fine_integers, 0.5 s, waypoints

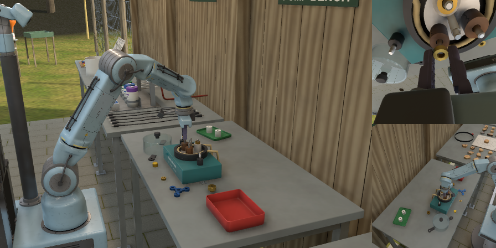R 545 147 135, 0 0 -100, -20 -98 0, 18. Base. Camera 91 -1230 671, 30 90 -32, 95 -32 -1
54505,14725,13479,31215,-3126,-25,1840,0,0,0

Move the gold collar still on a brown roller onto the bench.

49774,13779,13131,31277,-2499,-24,1055,1,0,0
